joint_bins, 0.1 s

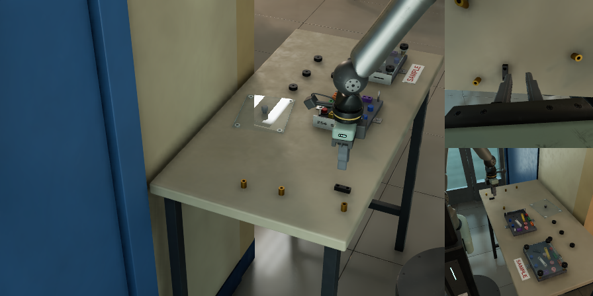R joints 30 32 -20 119 20 32 18, 345 -322 864, 0 0 -100, -99 -14 0, 24. Torso joints 520. Camera 1689 48 1849, -73 -38 -57, -44 90 -3

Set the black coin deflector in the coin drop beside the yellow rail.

125 133 128 126 131 127 136 55 128
